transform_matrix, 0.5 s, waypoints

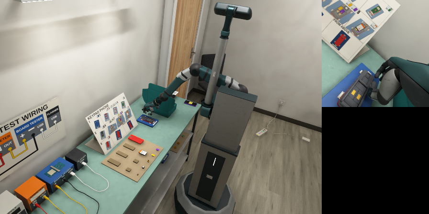R -56 654 60, -7 3 -100, -6 100 4, 5, tips 18 32 106, 18 62 107, 6 43 74. Base. Camera -1405 -77 1150, 76 35 -55, 47 -88 9
matrix: -0.996 -0.058 -0.073 -0.056 -0.061 0.998 0.033 0.654 0.071 0.037 -0.997 0.060; gripper: 0.005; thumb: 0.018 0.032 0.106; index: 0.018 0.062 0.107; middle: 0.006 0.043 0.074
base: 0.000 0.000 0.000

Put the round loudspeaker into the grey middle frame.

matrix: -0.994 -0.048 -0.101 -0.014 -0.098 0.813 0.574 0.503 0.055 0.580 -0.813 0.085; gripper: 0.010; thumb: 0.017 0.029 0.106; index: 0.017 0.065 0.107
